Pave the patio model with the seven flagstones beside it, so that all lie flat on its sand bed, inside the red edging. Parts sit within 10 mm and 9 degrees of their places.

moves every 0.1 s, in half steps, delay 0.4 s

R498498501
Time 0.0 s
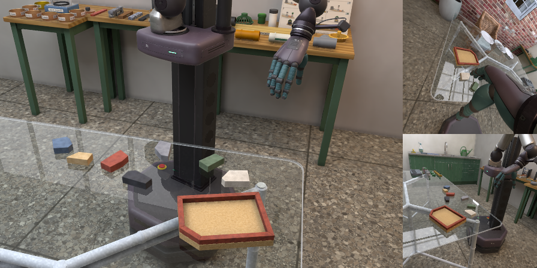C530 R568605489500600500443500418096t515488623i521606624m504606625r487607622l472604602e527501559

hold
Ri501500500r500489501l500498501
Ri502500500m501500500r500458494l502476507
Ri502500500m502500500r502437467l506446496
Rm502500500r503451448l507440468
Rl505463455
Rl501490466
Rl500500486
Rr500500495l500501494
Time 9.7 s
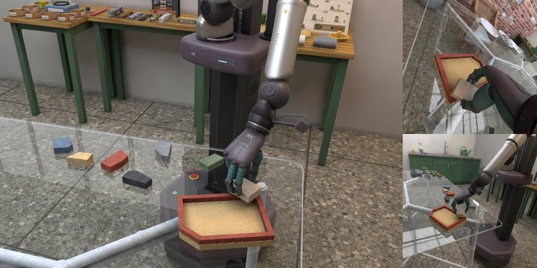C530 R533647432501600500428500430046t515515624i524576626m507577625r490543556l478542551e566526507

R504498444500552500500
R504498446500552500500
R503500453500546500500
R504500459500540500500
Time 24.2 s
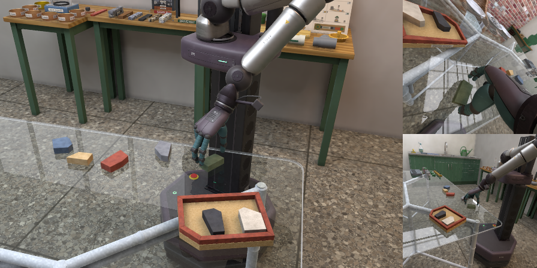C530 R514655478500600500426500433079t514500625i524594626m506594625r490540566l479539559e590542524

R500514500
R500520500t500503500i500497500m500495500
R498520501t500503500i500497500m500495500
Rt500503500i500497500m500495500
Rt500503500i500497500m500495500
Rt500503500i500497500m500495500
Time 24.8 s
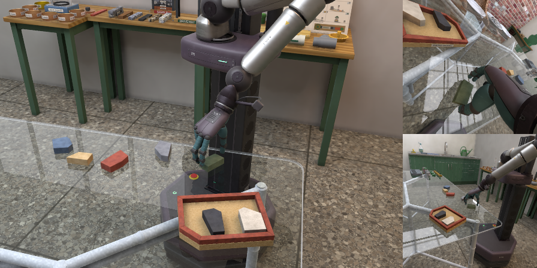C530 R514656477500600500426500433074t515502625i524592626m506590625r490540566l479539559e590543524

Rt500503500i500497500m500500499
R501500502t500499500i500497500
Ri500496500m500501500
hold
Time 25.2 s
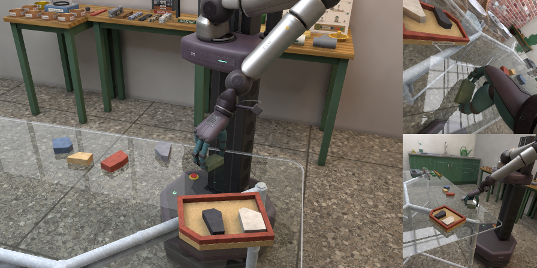C530 R514658477500600500426500433066t515505625i524588626m506585626r490540566l479539559e591546523

R498498501500498500500t500503500i500500499m500499500
R499490498t500510500i500498500m500495500r500500498l500500499
R500480489500494500500t501517499i499494500m500492499r500500497l500500497
R502464471500488500500t501517499i499492500m500492499
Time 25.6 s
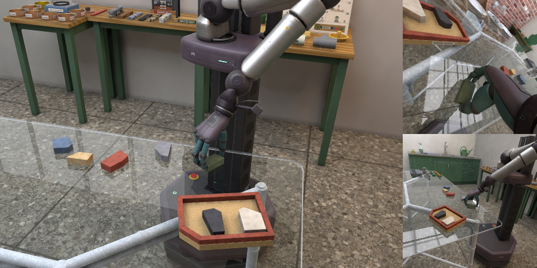C530 R514658477500600500426500433065t515505625i524585626m506586625r490540566l479539559e591546523

R508452448500480500500t501517498i499490499m500490498r500500497l501500497
R512444418500468500500i499489499m500489498r500500497
R515442395499460498500r500500497l501501498e456446469
R516450377497452499500t500518499m500491499r500500497l500500498e451460458
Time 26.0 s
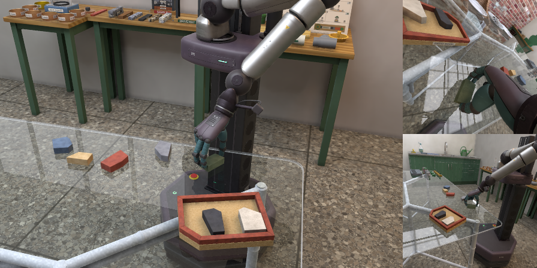C530 R514657477500600500427500432062t515508625i524584626m506584625r490540564l479539558e590545523

R516462368497448499500e449476450
R517476366498446501500i500491500r500501497l500500498e446492443
R519486365498446501500e444504437
R519492365500446500500e443514436
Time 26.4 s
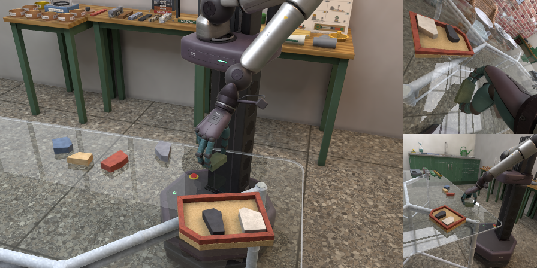C530 R516650466500600501437500422061t515507624i523583625m506583625r491540561l480539555e585537520

R519496365500448500500i499491499r499501499l500501499
R519496365500448500500
R518496367497448499500e434532435
R516498379497452499500r500501499l500501499e442538443
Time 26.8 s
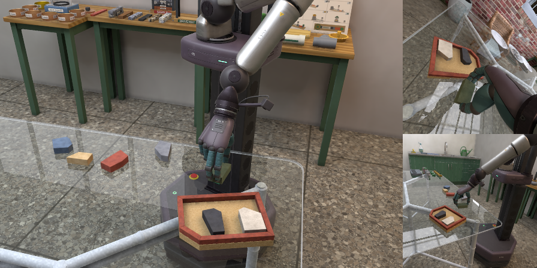C530 R518646445500600500461500408061t515507624i524583626m506583625r491541557l479540552e577534512

R514500398497458499500
R511502425497470499500
R507502451497480499500
R504502474500488500500
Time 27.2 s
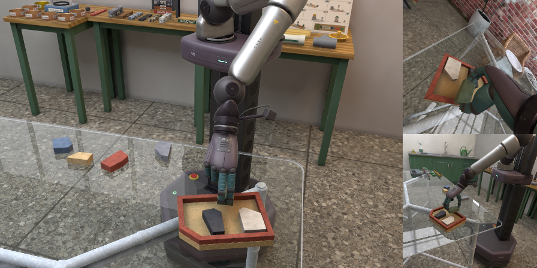C530 R522645424500600501489501401061t515507624i524583625m506583625r490542557l479541551e566537501

R503500488
R501500497500498500500
hold
hold
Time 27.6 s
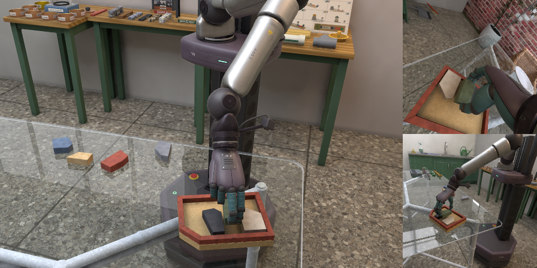C530 R523646410500600500508500400061t515507624i524583625m506583625r490542556l478541551e559542495

hold
hold
R499500503
R499504503t502519499m499491498r500501500
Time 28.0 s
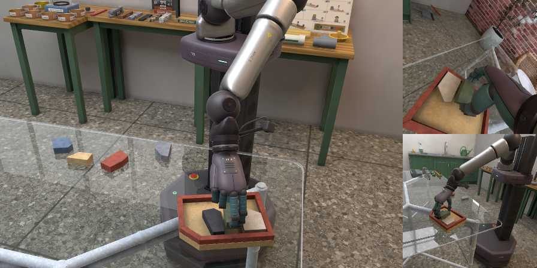C530 R524646408500600500511500401061t515507624i524583625m506583625r490542556l478541551e558543494

R499510503
R501516502
R501520502
R501520502
R500516500500502500500
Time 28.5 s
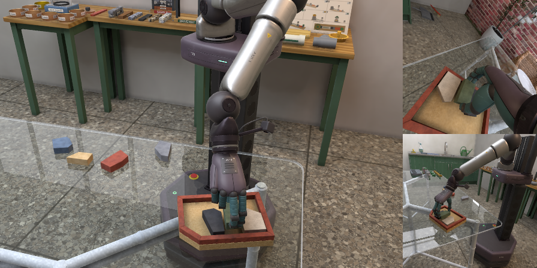C530 R524647408500600500510500401061t515507624i524583625m506583625r490542556l478541551e558543494

R500512500
hold
R500502500
hold
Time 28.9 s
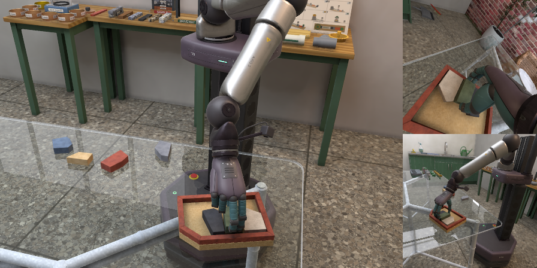C530 R524650408500600500510500401061t516507624i523583625m506583625r490543556l478541551e558545493

Rt500519498m500491498
hold
hold
R499502503t500509500i500496500m500496499
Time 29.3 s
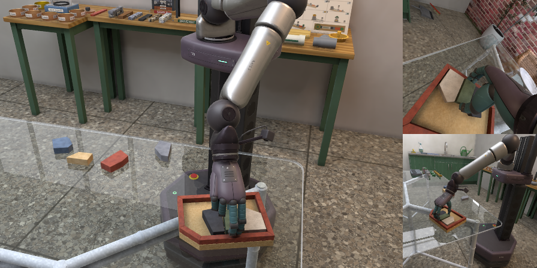C530 R524652407500600500509500400061t516507624i523583625m506583625r490543556l478541551e558547492

Rt501500500i500500501m499500500
Rt500498500i500502500m500502500
R500496504t500496500i500504500m500504500
R502492504t500493500i500510499m500510500r500499502l500499501
R500484504t500495500i500511499m500508500r500500504l500498505
R496476506t500498500i500506500m501505500r500499503
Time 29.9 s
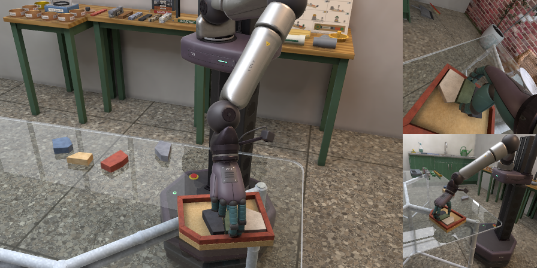C530 R524652407500600500509500400062t515506624i524583626m506583625r490543556l478541551e558547492

R489472509i500501500r500498506
R474478520r500498505l501500502e500486504
R454484534i500499500r500499505e494488501
R428492554l500500502e482488495
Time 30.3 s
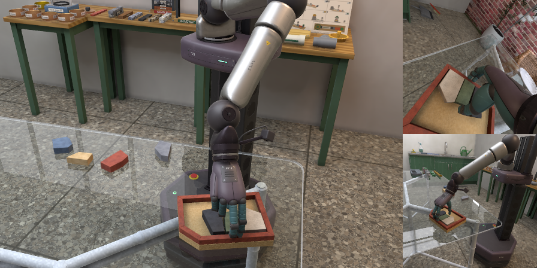C530 R524652407500600500509500400078t515500624i524593625m505592625r490542558l478540552e558546492

R405496568l500500502e472486491
R389498580e463490486
R381498586497498499500l500500502e454494481
R378498589e449496479
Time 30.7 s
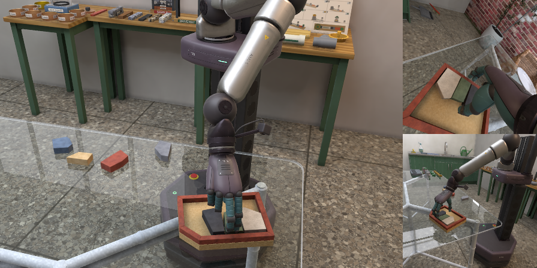C530 R521648410500600500509500400079t515500624i524594625m506593625r490540564l479539556e557544493

R376498590e441502476
R376498590500498500500e437504476
R376498590e428506475
R378498589e421508476
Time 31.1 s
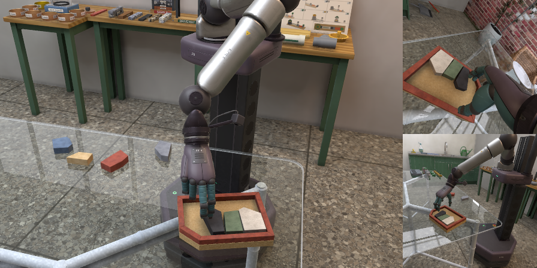C530 R505648421500600500510500400079t515500624i524593625m506593625r490540566l478539559e553542491

R378498589e415512476
R376500590500498500500e409518477
R377500592e402520480
R377500592e397520484
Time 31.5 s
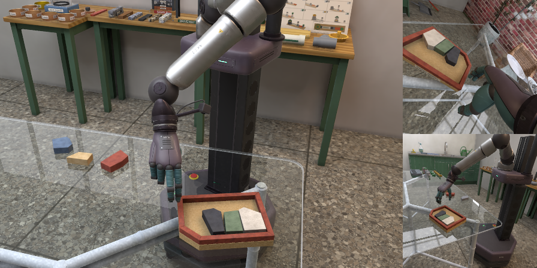C530 R486648434500600499511499401079t515500624i524593625m506593625r490540566l478539560e543542487

R376498590500498500500e392522489
R378498589e390524494
R378498589e388524499
R377500592e382528506
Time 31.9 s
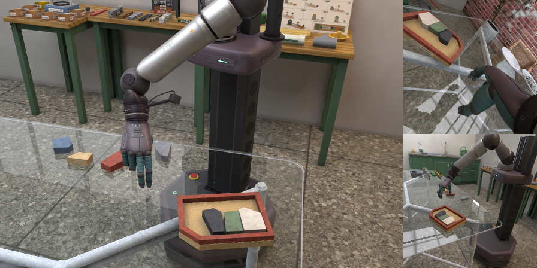C530 R467648448500600499512499401079t515500624i524593625m506593625r490540566l478539560e529544484

R376500590500498500500e383526512
R376500590e377532519
R376500590e381530527
R377498592500498500500e378534535
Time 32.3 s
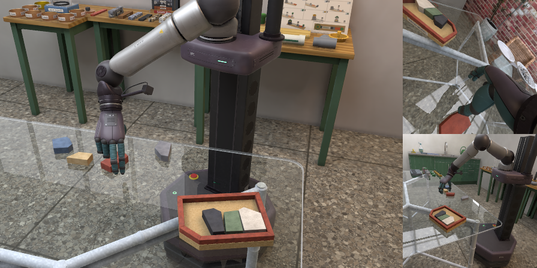C530 R447648461500600499513499401079t515500624i524593625m506593625r490540566l478539560e512548482

R377500592
R378506589
R381516588
R391524581500498500500
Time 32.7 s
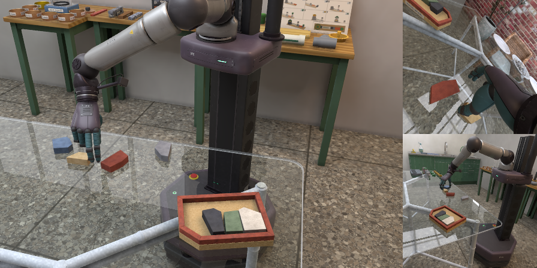C530 R431648473500600500513500401079t515500624i524593625m506593625r490540566l478539560e494552485

R407530572
R431528552
R454526535
R476518519
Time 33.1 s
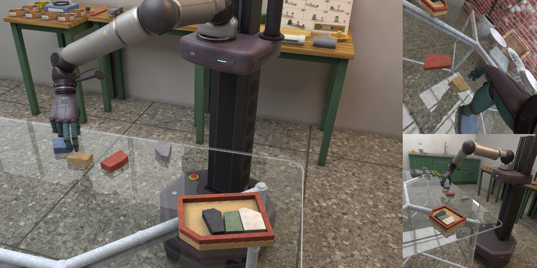C530 R409649488500600500514500401079t515500624i524593625m506593625r490540566l478539560e475557492

hold
R495504504
hold
hold
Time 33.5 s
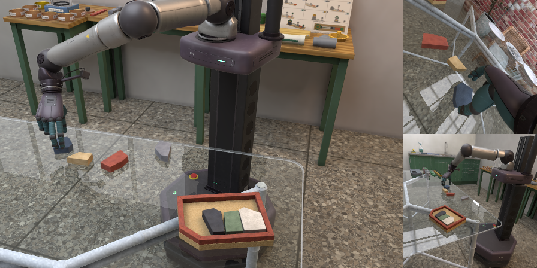C530 R396654498501600500515500401079t515500624i524593625m506593625r490540566l478539560e462563500

hold
hold
R503506501t500506500i500494500m500495500e502510495
R502512499
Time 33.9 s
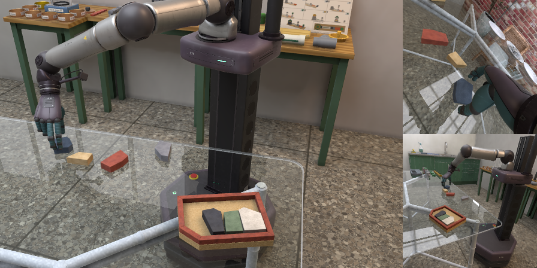C530 R395655499500600500515500401079t515500624i524593625m506593625r490540566l478539560e461564502

R502516499t500505500i500495500m500495500
R502516499t500505500i500495500m500495500
Rt500505500i500495500m500495500
Rt500505500i500495500m500495500
Rt500499500i500499500m500495500
Rt500504500i500498500m500499500
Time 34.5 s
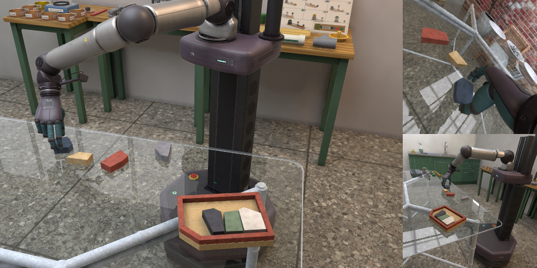C530 R395657499500600500515500401068t515505624i524588625m506588625r490540566l478539560e461566501

Rt500511500i500495500m500497499r500500498l501500498
R501500502t501519499i500492500m500494499r500500497
Rt501519499i499492500m500492499l501500497
Rt501519498i499490499m500491499r500500497
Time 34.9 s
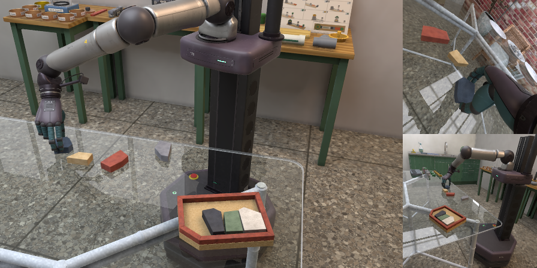C530 R395658498500600500515500401061t515507624i524584625m506583625r490540566l478539560e461567502

R505492498500502500500t501518498r500500497l501500498
R513482494500506500500r500500497l500500498
R532464484500514500500r500500497l500500498
R552448470500522500500
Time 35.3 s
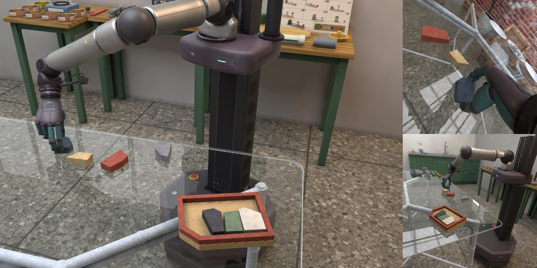C530 R395658499500600500515500401059t515510625i524584625m507583625r490540563l479539557e461567502

R581438455500532500500r500501497l500501498
R603438441500542500500e628422433
R619448432500548500500e650424434
R628464428500552500500r499501499l500501499e662434441
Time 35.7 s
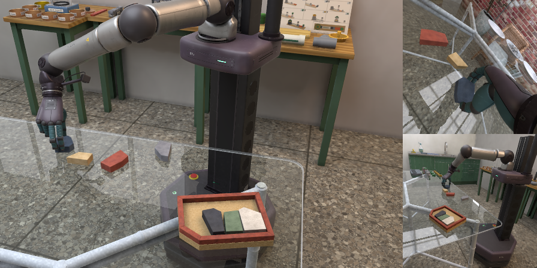C530 R397655497500600500511500401058t515510625i524583625m507583625r491540559l479539554e463565500

R632478428500554500500e668440454
R634488427500554500500e672446468
R633494430500554500500r500502499l500501499e674448482
R633496430502554499500e672452498
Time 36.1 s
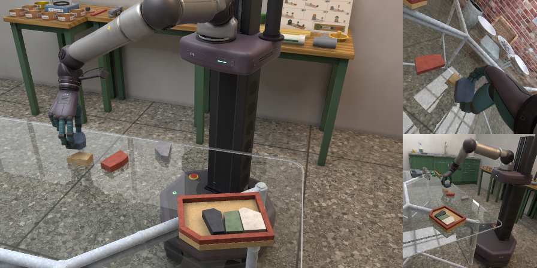C530 R412647488500600500489500401058t515510624i524583625m507583625r491541557l479540552e480553490

R633498430502554499500e670452512
R632498428500554500500e663450526
R632498428500554500500e646446538
R632496428500556500500e622440549
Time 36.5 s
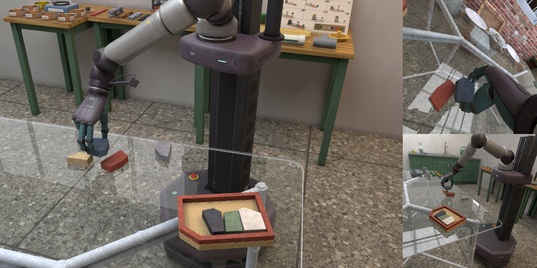C530 R433645476500600499461499408058t515510624i524583625m507583625r490543556l478542551e506544484

R632496428500556500500
R631496426500554500500
R631496426500554500500
R630496427500554500500
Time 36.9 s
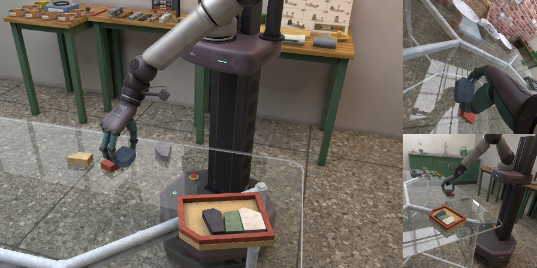C530 R453645464500600500436500424058t515510624i524583625m507583625r490543556l478542551e532537487

R630494429500554500500
R630494429500554500500
R633494430502554499500e512506501
R633496430502556499500e516524491
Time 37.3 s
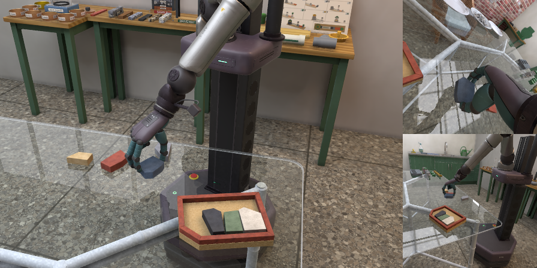C530 R474645452500600500416500446058t515510624i524583625m507583625r490543556l478542551e544526494

R631496431502556499500e519542483
R629496432502554499500e523556479
R619498438500548500500e522564475
R605500447500542500500e520566476
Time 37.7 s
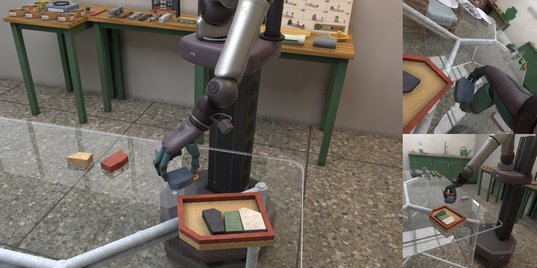C530 R494645440500600499404500472058t515510624i524583625m507583625r490543556l478542551e546522498

R577502462500532500500
R552504475499522498500
R527504488
R513500494499506498500
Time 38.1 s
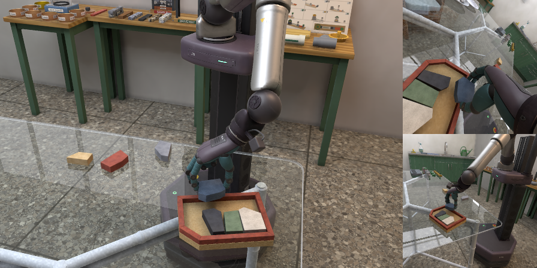C530 R514645429500600500400500501058t515510624i524583625m507583625r490543556l478542551e549529495

hold
R500496500
hold
hold
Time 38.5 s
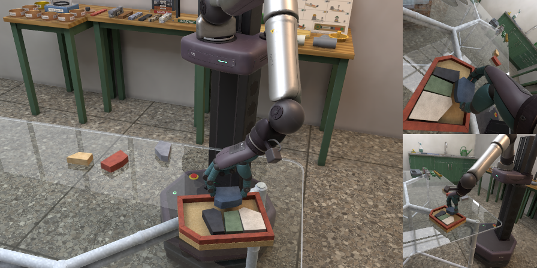C530 R522646425500600500401500513058t515510624i524583625m507583625r490543556l478542551e551537492

hold
R500498504500498500500
R501500506500496500500
R501502506
R502502504500496500500
R502506504
R500512504
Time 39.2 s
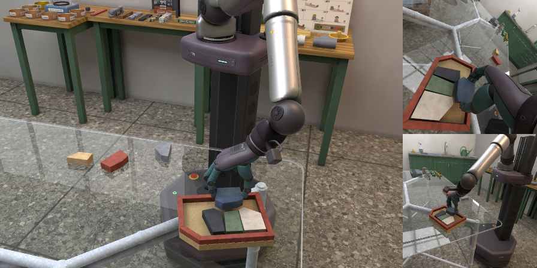C530 R522646425500600500401500513058t515510624i524583625m507583625r490543556l478542551e551537492

R499516503
R499518503
R499518503
R501516502
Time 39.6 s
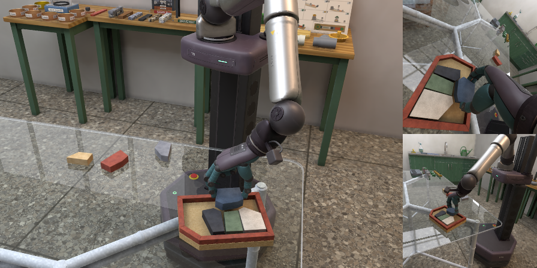C530 R523647425500600500401500511058t515510624i524583625m507583625r490543556l478542551e551538492

R501512502500498500500
R501508502
R499504503
hold
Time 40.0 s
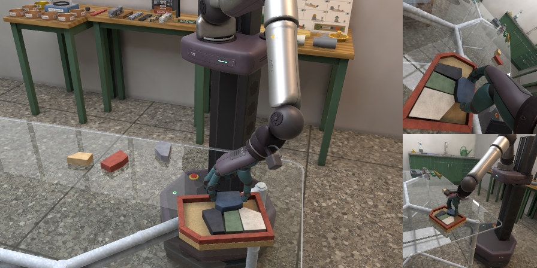C530 R523650425500600500401500511058t515510624i524583625m507583625r490543556l478542551e551540491

hold
hold
hold
R499502503t501509500i500495500m500496500
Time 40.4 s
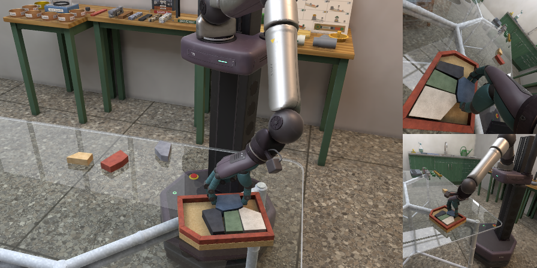C530 R523653425500600500401500510058t515510624i524583625m507583625r490543556l478542551e551541491

Rt501500500i500499500m500499500
Rt500498500i500502500m500502500
R499496503t500496500i500504500m500504500
R499490503t500496500i500505500m500505500
R499482503
R498474505t500499500m500502500r500498504l501498502
